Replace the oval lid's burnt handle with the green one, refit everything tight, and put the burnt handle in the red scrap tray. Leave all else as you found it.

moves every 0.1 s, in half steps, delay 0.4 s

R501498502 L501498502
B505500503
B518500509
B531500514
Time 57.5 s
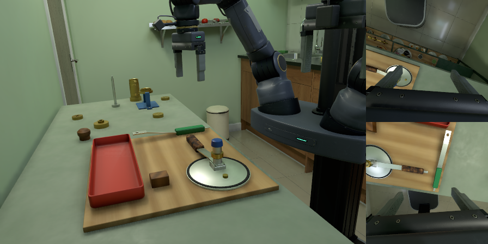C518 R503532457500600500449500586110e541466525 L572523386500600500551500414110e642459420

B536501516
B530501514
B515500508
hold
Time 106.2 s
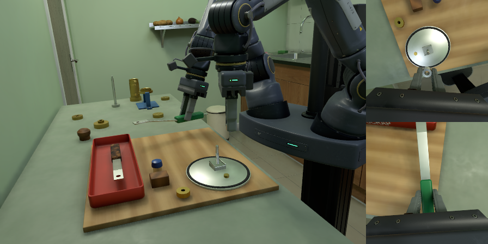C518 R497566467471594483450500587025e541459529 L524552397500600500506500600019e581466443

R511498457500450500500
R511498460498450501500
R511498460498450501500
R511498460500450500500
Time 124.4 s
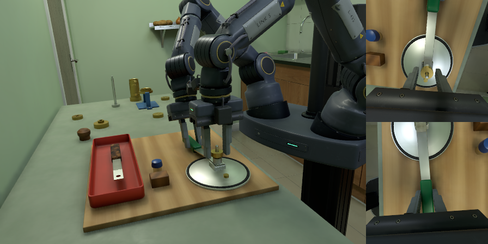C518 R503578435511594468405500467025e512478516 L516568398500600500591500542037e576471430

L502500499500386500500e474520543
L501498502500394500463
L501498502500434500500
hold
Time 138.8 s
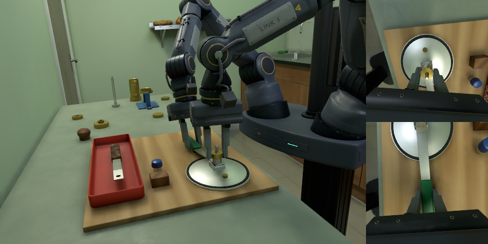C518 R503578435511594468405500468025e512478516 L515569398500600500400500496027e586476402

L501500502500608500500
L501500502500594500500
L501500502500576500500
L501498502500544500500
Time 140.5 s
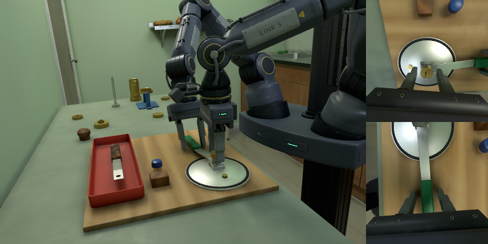C518 R503578435511594468405501468048e512478516 L515569398500600500484500599044e588482392

R489420535 L437468511500474500500
R485432551 L419492514500470500500
R486450549 L412510514500468500500
R490470534 L415518512498470501500
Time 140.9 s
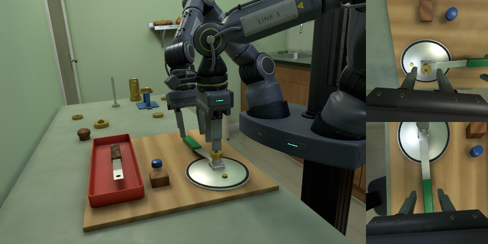C518 R503570435511594468405500468048e515475519 L514562398500600500481500598044e588480394

R496484518 L415526512498468501500
L422530512498470501500
L447534509501476502500
L475532503500484503500
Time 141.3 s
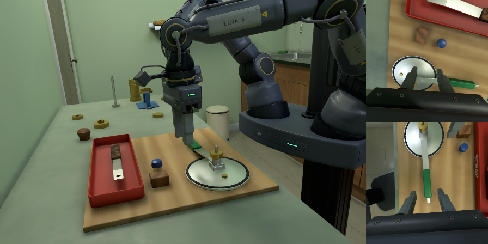C518 R499554445511594468405500468048e522469529 L494559401501600500457500590044e574487399

R503498500 L493518500
L500504500498498501500
hold
hold
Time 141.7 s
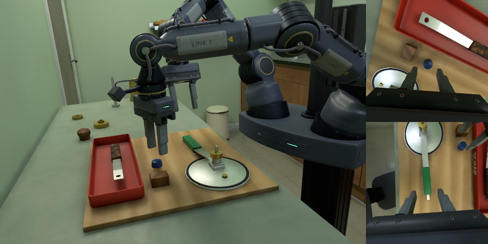C518 R499553447511594468405501468048e523468531 L480567403501600500440500580044e559501407

L502516499500500500494
L503536498
L504544499
L504540499
L503526500
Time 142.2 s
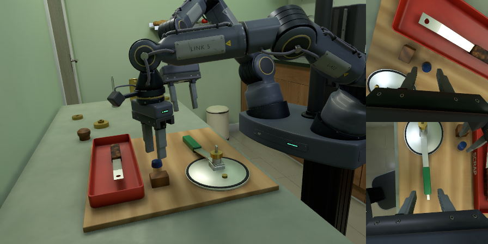C518 R499553447511594468405501468048e523468531 L479568403500600499438500579044e558503408

L503512500
hold
hold
L500498500501500502462
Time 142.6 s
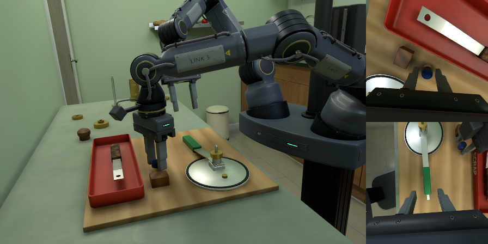C518 R499553447511594468405501468048e523468531 L480576403500600500438501579038e557505407

hold
L503498500
hold
hold
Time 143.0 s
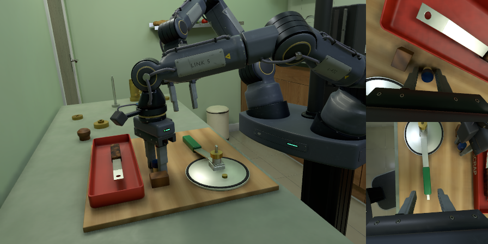C518 R499553447511594468405501468048e523468531 L480579403500600500438500579038e557506406

hold
hold
hold
L503478500
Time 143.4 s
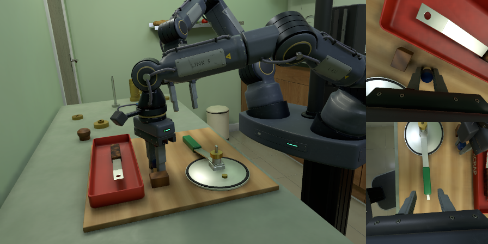C518 R499553447511594468405501468048e523468531 L480579403500600500438500579026e557506406

L506458501
L520438498
L538428495
L559434492
L576446489
L584462486
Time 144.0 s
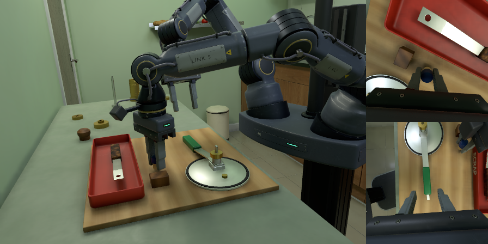C518 R499553447511594468405501468048e523468531 L480576402500600500438500579026e558504406

L588472488
L588484488
L585494488
L567506491
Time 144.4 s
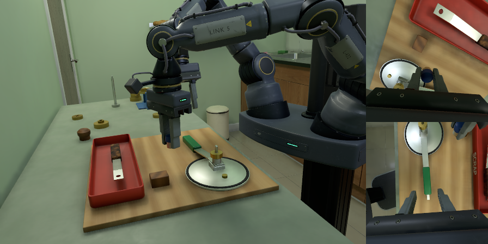C518 R499553447511594468405501468048e523468531 L491561401499600500438500579026e570490402

L541512495
L519510499
hold
hold
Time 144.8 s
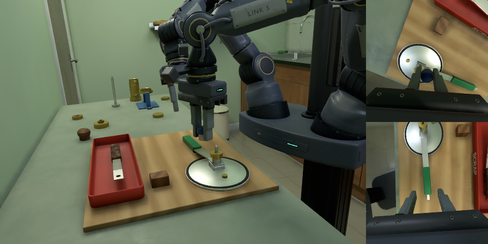C518 R499553447511594468405501468048e523468531 L510557398499600500438500579026e587479397

hold
L501504502
L502512503
L504514502
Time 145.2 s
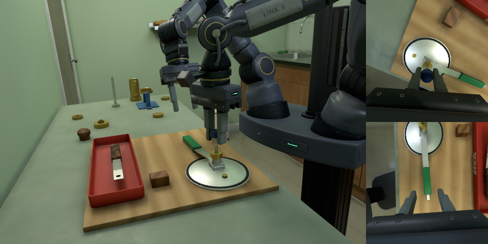C518 R499553447511594468405501468048e523468531 L515559397500600500438500579026e590477396

L503514500
L500512500
L501512502
L501510502
L503510500
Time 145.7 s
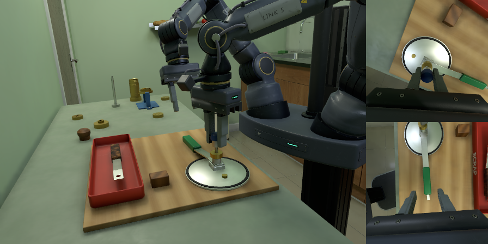C518 R499553447511594468405501468048e523468531 L515561398500600500438500579026e590477396

L503510500
L503514500
L503520500
L503522500
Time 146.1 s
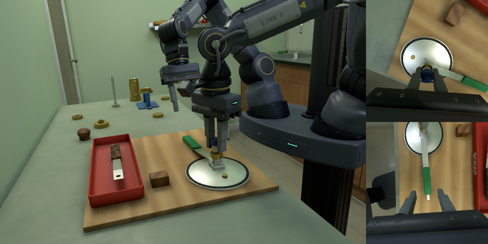C518 R499553447511594468405500468048e523468531 L515564397500600500438500579026e589478396

hold
L503524500
hold
hold
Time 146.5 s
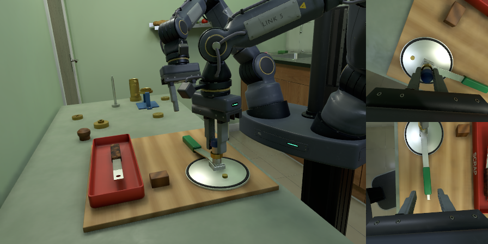C518 R499553447511594468405500468048e523468531 L515565397499600500438500579026e589478396

L503514500
L503506500
L503496500
L503490500
L504488502
hold
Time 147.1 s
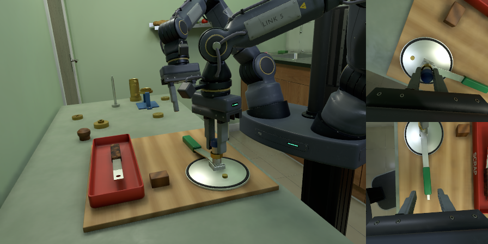C518 R499553447511594468405500468048e523469531 L515565397499600500438500579026e589479395

hold
hold
L500498500
L501500502
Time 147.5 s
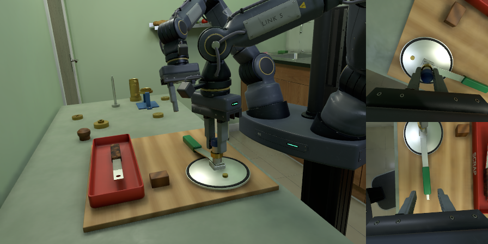C518 R499553446511594468405501468048e523468531 L515565397500600500438500579026e589478396

L501502502
L501502502500500500526
hold
hold
hold
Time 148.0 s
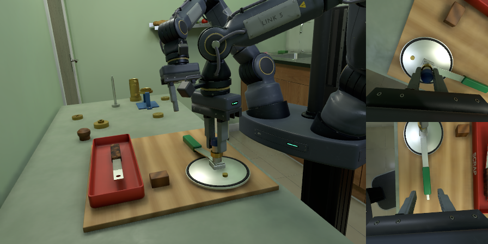C518 R499553447511594468405500468048e523468531 L515564397500600500438500579026e589478396

hold
hold
L503496500
L503480500
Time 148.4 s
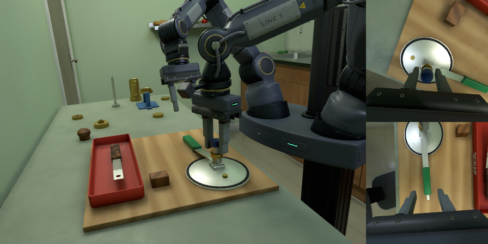C518 R499553447511594468405500468048e523468531 L515565398500600500438500579044e589478396

L503460500
L508436504
L516420508
L536424516
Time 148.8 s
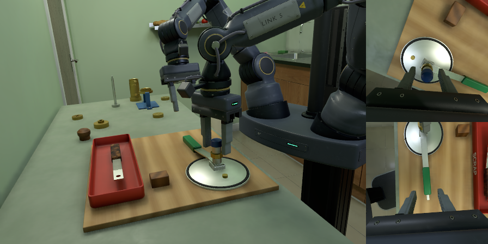C518 R499553447511594468405501468048e523468531 L515564397500600500438500579052e589478396

L551436520
L550452518
L538470515
L520486508
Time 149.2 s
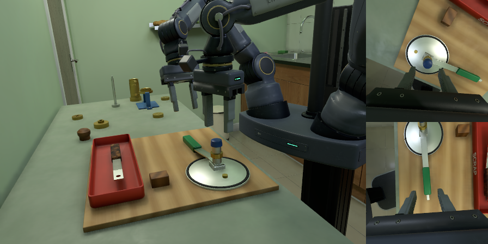C518 R499553447511594468405501468048e523468531 L517552398500600500438500579052e593474398

L507496503
hold
hold
hold
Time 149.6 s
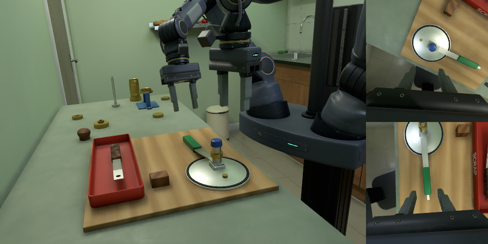C518 R499553447511594468405501468048e523468531 L527541402500600500438500579052e604468401

hold
hold
hold
hold
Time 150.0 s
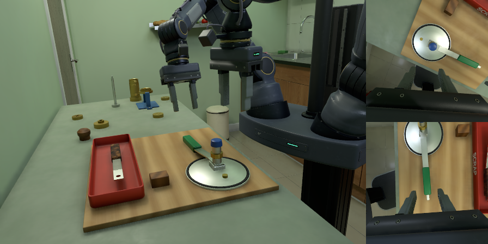C518 R499553447511594468405501468048e523468531 L527541402500600500438500579052e604468401

hold
hold
hold
hold
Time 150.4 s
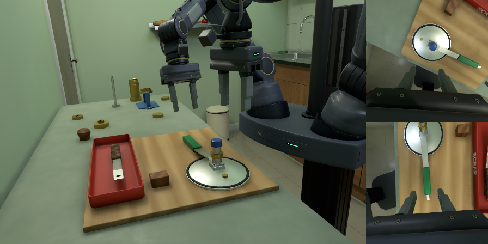C518 R499553447511594468405500468048e523468531 L527541402500600500438500579052e604468401

hold
hold
hold
hold
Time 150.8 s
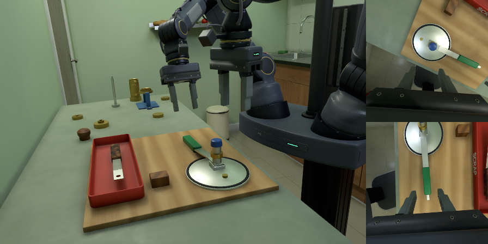C518 R499553447511594468405500468048e523468531 L527541402500600500438500579052e604468401

done
